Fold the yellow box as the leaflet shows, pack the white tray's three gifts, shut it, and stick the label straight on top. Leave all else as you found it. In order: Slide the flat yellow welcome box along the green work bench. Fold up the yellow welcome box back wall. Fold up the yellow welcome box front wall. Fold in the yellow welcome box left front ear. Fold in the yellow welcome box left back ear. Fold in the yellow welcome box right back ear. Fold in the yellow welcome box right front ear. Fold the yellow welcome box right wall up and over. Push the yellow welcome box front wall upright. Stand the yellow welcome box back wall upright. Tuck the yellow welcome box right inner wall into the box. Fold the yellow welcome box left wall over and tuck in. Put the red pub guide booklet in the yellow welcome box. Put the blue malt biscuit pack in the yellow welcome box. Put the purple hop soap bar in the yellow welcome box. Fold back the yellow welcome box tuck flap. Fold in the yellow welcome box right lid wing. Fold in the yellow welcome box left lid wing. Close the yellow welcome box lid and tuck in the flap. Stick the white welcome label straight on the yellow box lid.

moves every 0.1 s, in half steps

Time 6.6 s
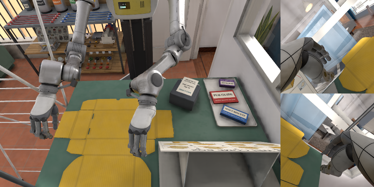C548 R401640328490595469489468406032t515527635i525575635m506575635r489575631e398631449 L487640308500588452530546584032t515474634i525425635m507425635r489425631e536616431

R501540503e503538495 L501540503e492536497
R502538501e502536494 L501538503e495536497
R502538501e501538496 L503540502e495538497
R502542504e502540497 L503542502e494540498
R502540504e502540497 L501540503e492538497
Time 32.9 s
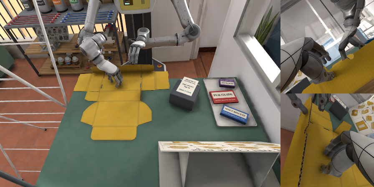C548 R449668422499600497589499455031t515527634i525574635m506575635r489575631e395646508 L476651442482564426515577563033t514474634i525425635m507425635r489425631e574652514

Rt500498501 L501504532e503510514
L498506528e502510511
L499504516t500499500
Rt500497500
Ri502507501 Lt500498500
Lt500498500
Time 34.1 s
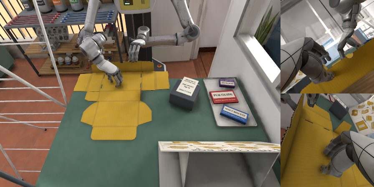C548 R449668422499600497589499455032t515527634i525574635m506575635r489575631e395646508 L476652448482564426515576563033t514474634i525425635m507425635r489425631e574654517

L500500500t501497500
hold
L503494502509498501500
L511480509523494501500
L524472518538490501500e492488483
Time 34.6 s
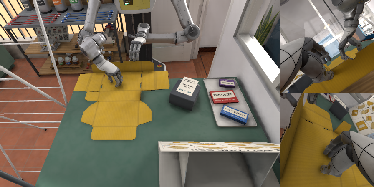C548 R449668422499600497589500455032t515527634i525574635m506575635r489575631e395646508 L477651449483570430513572569031t515472634i525425635m507425635r489425631e573654516

L540470527550488500500e493484478
L558484536555488500500t500501500e505488489
L574506544550490500500t500502500e531494511
Ri502509501 L587524546548490500500e553498528
L592534542547492502500e561496538
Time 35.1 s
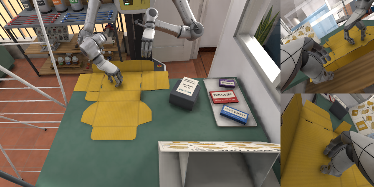C548 R449668422499600497589500455032t515527634i525574635m506575635r489575631e395646508 L493651460486593466504535594032t515473634i525425635m507426635r489425631e579651517

Rt499496500 L573544524535494502500e553500540
L535558497517496499500e529506532
Rt499496501 L508552484506498499500
L501528488
Rt500501500i500502501m500499500
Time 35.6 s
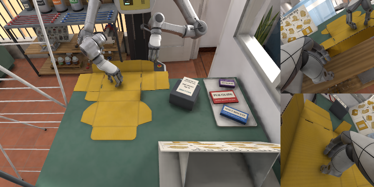C548 R449668422498600497589500455032t515527634i525575635m506575635r489575631e395646508 L503662462485597481501519598032t515473634i525425635m507426635r489425631e587653525

Rt500506499i499497500m500498500 Lm500499500
Rt500508498i499496499m500498499
Rt500507499i500497500 L496496485
Rt500504499i500498500 L492492458
Rt500501500i500499501m500501501 L487490441
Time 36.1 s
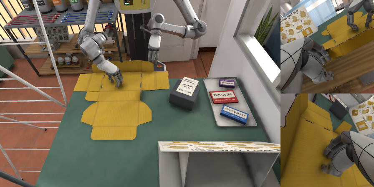C548 R449668422499600497589500455027t515530633i524573635m506573634r489575631e395646508 L502661456485597481501519598032t515473634i525425635m507426635r489425631e586652523

Rt499500500 L483488438
Ri501500500 L478486447
Rt500499500 L470486458e469484463
Ri501501501m500501500 L462488470e466488465
L456492480e459494471
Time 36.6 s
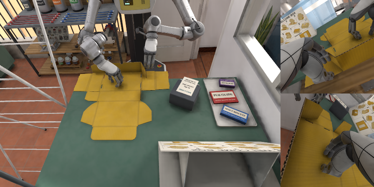C548 R449668422499600497589500455028t515530633i524573634m506574635r489575631e395647508 L495658444486597482501519598031t515473634i524426635m507425635r489425631e578648513

Ri500500501 L455496492i501498501
Rt500500501 L455498503
L460498514i501498500
L464500522
Rt500498500 L470502528
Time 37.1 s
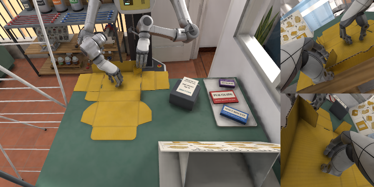C548 R449668422499600497589500455027t515530634i524573635m506574635r489575631e395646508 L484658447485597481501519598033t515473634i525424635m507425635r489425631e569649509

Ri500501500 L476504532
L482506531
L486508529e492506504
Rt500500501i500500501 L497502505i500501500
Rt500502500i500499501m500499500 L512490467
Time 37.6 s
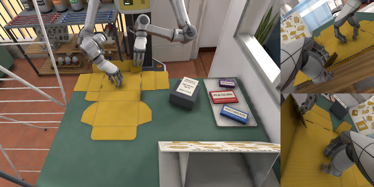C548 R449668422499600497589500455028t515530633i524574635m506575635r489575631e395646508 L481659451485597481501519598033t515473634i525424635m507425635r489425631e566651510

Rt500502500 L517484449i499501500
Rt500501500 L511486455
Rt499500500 L503488471
Rt500499500 L501492481i500501500
Ri501500500 L499484490t501497500i500502500
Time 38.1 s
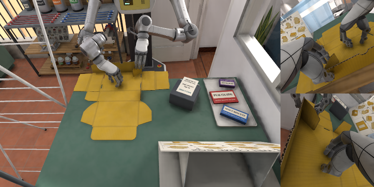C548 R449668422499600497589499455027t515530633i524573635m506574635r489575631e395646508 L483656443485597482501519598036t514476634i524424635m507425635r489425631e566648507

Rt499498500m500501500 L503466499t501496499
L503448502501500503500t501495499e500476478
Ri500501501 L504434501501500506500t501494499e499470476
Rt500500501i500500501 L503438492504500515500i500499500e501480484
Rt500502500i500499500m500499500 L502452482507502529500t500500501
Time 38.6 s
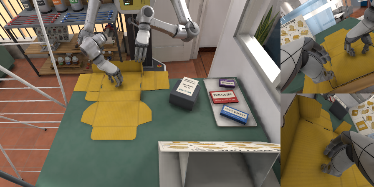C548 R449668422499600497589499455028t515530633i524573635m506575635r489575631e395646508 L484642441477596483500517599030t515471634i524426635m507425635r489425631e566643503

Rt500502500 L502468475508502534500t500502501
Rt499500500i500499500 L502476472507502533500
L501484481503500524500t500501500
Rt499499501i500500501m500501500 L500492493502500511500
Rt499498501
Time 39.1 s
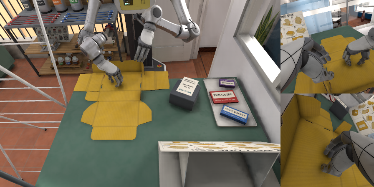C548 R449668422499600497589500455027t515530634i524574635m506574635r489575631e395646508 L483637437458590488498512599032t515473634i524425635m507425635r489425631e568645505

hold
hold
R497518505501502503500 L500502486501500510500t500503500i500497500m500497500r500497500
R497518505498502503500 L501504474502502518500t499507500i500494500m500494500r500493500
R497518505495502504500 L502506465504504527500t499509500i500491500m500491500r500491500
R498518506494500506500t499497500 L502504461503504531500t498510500i500490500m500490500r500490500
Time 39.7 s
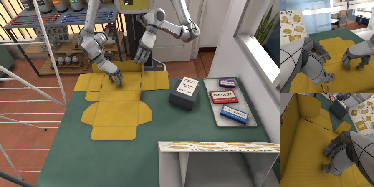C548 R449668422498600495589500454027t515530634i525573635m506574635r489575631e394647509 L483637433450586490498511599041t514478634i524421636m507420635r489419631e569647507

R498518506496500507500 L501506455504502534500t498511500i500489500m500489500r500490500
R497518505496500507500 L502508451504502537500t498511499i500489500m500489500r500489500
R496518507493500507500 L503508449504504537500t498511499i500489500m500489500r500489500
R496518507493500507500 L503506449504504537500t498511500i500490500m500490500r500489500
R497518505496500507500 L500508450504502537500t498511500i500490500m500490500r500490500
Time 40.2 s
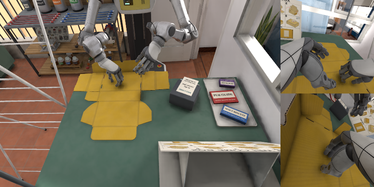C548 R449668423495599487589499454030t515528634i524573635m506574635r489575631e394649511 L483638419423564496500506600080t511497634i525401636m507401635r489400632e568651510

R495518504496500507500t500499500i501502501 L499510451503502538500t498510500i500490500m500490500r500490500
R495518504494500508500i501503501 L500510452504502537500t499509499i500491499m500489500r500490500
L501506469503502524500t499506499i500494499
hold
Ri501504502
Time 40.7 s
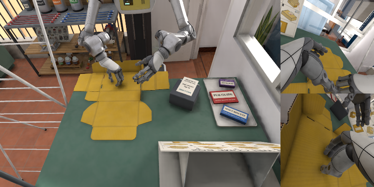C548 R450668423493598483589499455031t515527634i524573634m506574635r489575631e393650512 L482639410410544500501503600104t509510633i525388635m507387636r489387632e565652510

R499500502500500500500 L499500502500500500500
hold
Ri501504501 L500498500
R499502502i501504501
hold
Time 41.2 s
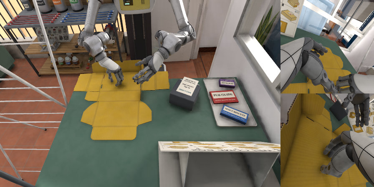C548 R449668423493598483589498455031t515527634i525574636m506574635r489575631e393650512 L482639410410544500501503600104t509510633i525387635m507387636r489387632e565652510

hold
R498510503501500503500 L501500496499500504500
R497520505498502506500i500504500 L501502488499500512500
R497524505497502508500 L499506476503502521500
R496524502497502508500 L499510461504504529500
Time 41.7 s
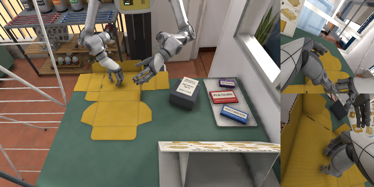C548 R449668423491598481589499454032t515527634i525575635m506574635r489575631e393651513 L482639408407536501502503600104t509510633i525388635m507387636r489387632e564652510

R496524502497500508500 L501516455505502532500
R496522502496500507500 L501524460504502529500
R493522503497500508500i501504502 L499530473504500519500
L498534484502500511500
L498538492
